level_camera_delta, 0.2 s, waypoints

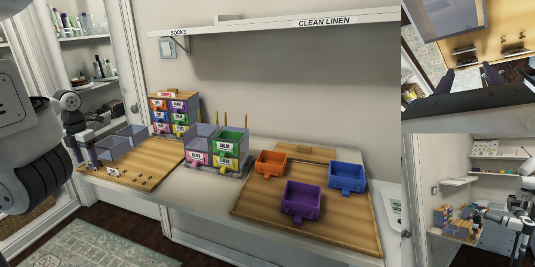R -434 406 714, 0 100 0, 89 0 -45, 66. Base. Camera 456, -3 42 91, 100 8 0

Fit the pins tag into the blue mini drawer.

R500508500500500500500 B500500500
